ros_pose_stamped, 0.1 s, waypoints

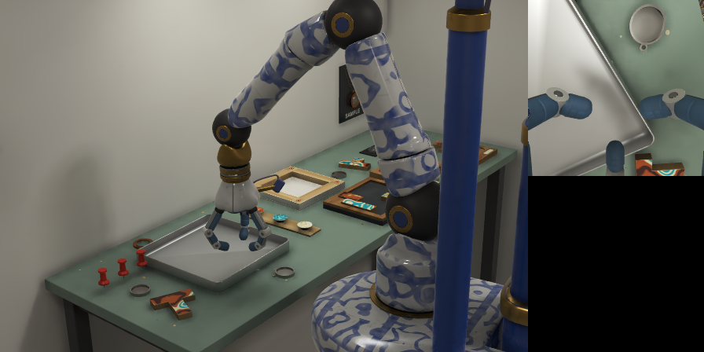R 431 7 64, -2 -1 -100, -40 92 0, 48, tips 0 -32 133, 27 16 132, -28 15 133. Base. Camera -424 1227 804, 51 -78 -37, -84 -53 -3
pose: {position: {x: 0.4310, y: 0.0069, z: 0.0637}, orientation: {x: 0.205, y: -0.979, z: 0.004, w: 0.013}}
gripper: {position: 0.0476}
thumb: {thumb_x: 0.0000, thumb_y: -0.0319, thumb_z: 0.1326}
index: {index_x: 0.0274, index_y: 0.0155, index_z: 0.1323}
middle: {middle_x: -0.0281, middle_y: 0.0153, middle_z: 0.1330}
base: {forward: 0.0000, left: 0.0000, turn_left: 0.000}

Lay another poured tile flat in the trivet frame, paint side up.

pose: {position: {x: 0.4467, y: 0.0589, z: 0.0640}, orientation: {x: 0.298, y: -0.955, z: 0.000, w: 0.006}}
gripper: {position: 0.0470}
thumb: {thumb_x: 0.0000, thumb_y: -0.0320, thumb_z: 0.1326}
index: {index_x: 0.0276, index_y: 0.0157, index_z: 0.1332}
middle: {middle_x: -0.0282, middle_y: 0.0154, middle_z: 0.1329}
base: {forward: 0.0004, left: 0.0008, turn_left: 0.000}
